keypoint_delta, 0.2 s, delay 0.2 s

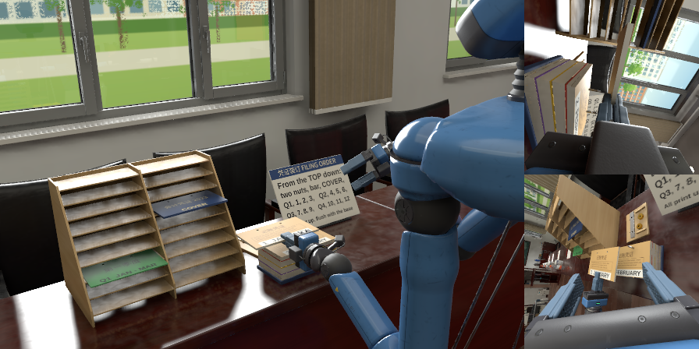R 250 478 1472, -86 51 0, 42 69 59, 94. L 49 607 1335, -51 1 86, -2 -100 0, 5. Base. Camera 1509, -1 30 95, 100 3 0

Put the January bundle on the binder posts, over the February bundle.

R500500500 L563499560489504493488494493 B500500500
